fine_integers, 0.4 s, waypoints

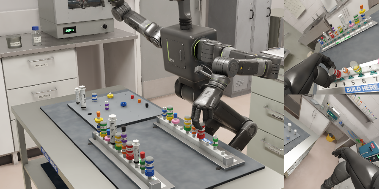R 368 -397 1272, 0 0 -100, 100 0 0, 96, tips 15 -12 123, 21 106 124, 4 106 125, -13 107 122, -28 104 102. L 426 633 958, 3 0 -100, -96 -27 -3, 14, tips 13 -32 123, 25 -60 125, 6 -61 124, -10 -43 56, -22 -42 51. Base. Camera 1241 1654 1534, -46 -82 -33, -87 50 -2
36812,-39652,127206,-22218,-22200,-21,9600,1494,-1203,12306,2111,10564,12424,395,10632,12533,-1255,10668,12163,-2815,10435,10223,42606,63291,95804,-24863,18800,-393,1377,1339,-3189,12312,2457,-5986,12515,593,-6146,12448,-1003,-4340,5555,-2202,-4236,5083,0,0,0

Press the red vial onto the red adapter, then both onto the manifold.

36900,-39373,127322,-22224,-22211,-6,9600,1492,-1200,12307,2112,10562,12425,393,10631,12533,-1256,10666,12164,-2816,10434,10224,42655,63234,96019,-24891,18818,-304,52,1787,-5824,11302,2121,-4589,11955,566,-4853,11928,-1042,-4296,5558,-2166,-4234,5082,4,6,1
